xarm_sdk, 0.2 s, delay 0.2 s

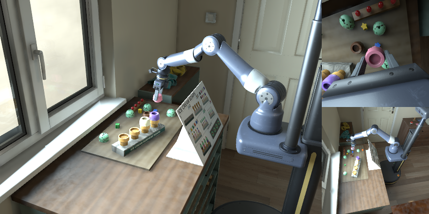R 697 -159 135, 18 0 -98, 2 -100 1, 55. Base. Camera 34 1418 900, 34 -83 -44, -92 -39 2
arm.set_servo_cartesian([697.1, -158.8, 135.2, 179.7, -10.4, 0.9])
arm.set_gripper_position(424)
base.move(0.0, 0.0, 0.0)

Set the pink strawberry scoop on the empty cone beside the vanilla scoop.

arm.set_servo_cartesian([690.8, -63.2, 168.0, 180.1, -9.9, 5.9])
arm.set_gripper_position(394)
base.move(0.0, 0.2, 0.0)
